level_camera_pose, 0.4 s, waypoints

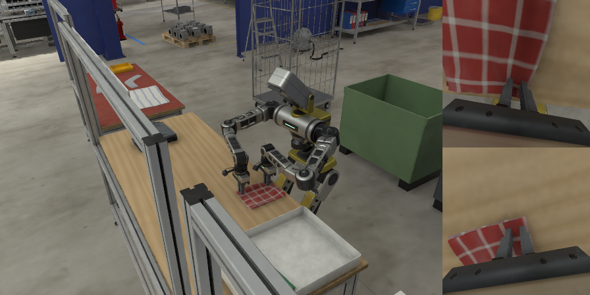R 38 1160 1486, -1 100 1, -40 -1 92, 16. L 183 1161 1552, -1 100 1, -40 -1 92, 16. Base. Camera 1977, -3 51 86, 100 6 0
R510790622499600501460499592016 L546790638499600501460499592016 B500500500

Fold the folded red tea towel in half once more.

R510791621500600500459500591009 L546791637499600500460500592008
